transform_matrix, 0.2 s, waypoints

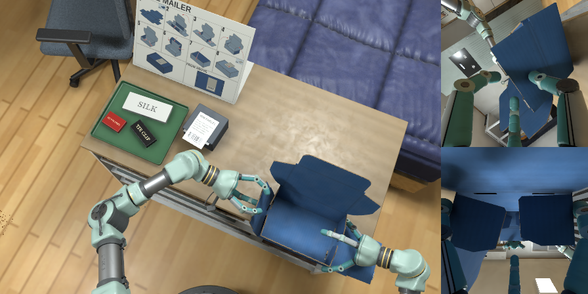R 533 -175 804, -3 92 -40, -87 17 46, 142, tips 0 -102 135, 83 50 138, -58 34 148. L 527 67 895, 2 -96 -28, 0 28 -96, 52, tips 0 35 147, 29 -17 147, -29 -17 147. Base. Camera 260 64 2052, 30 15 -94, 43 -90 0
right matrix: -0.486 -0.874 -0.030 0.533 -0.364 0.171 0.915 -0.175 -0.795 0.456 -0.401 0.804; gripper: 0.142; thumb: 0.000 -0.102 0.135; index: 0.083 0.050 0.138; middle: -0.058 0.034 0.148
left matrix: -1.000 -0.004 0.020 0.527 -0.020 0.277 -0.961 0.067 -0.002 -0.961 -0.277 0.895; gripper: 0.052; thumb: 0.000 0.035 0.147; index: 0.029 -0.017 0.147; middle: -0.029 -0.017 0.147
base: 0.000 0.000 0.000

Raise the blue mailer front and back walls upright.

right matrix: -0.481 -0.876 -0.040 0.534 -0.367 0.160 0.916 -0.175 -0.796 0.455 -0.399 0.804; thumb: 0.000 -0.088 0.143; index: 0.091 0.052 0.131; middle: -0.077 0.044 0.143
left matrix: -1.000 0.001 0.021 0.526 -0.020 0.278 -0.960 0.070 -0.007 -0.961 -0.278 0.894; thumb: 0.000 0.034 0.147
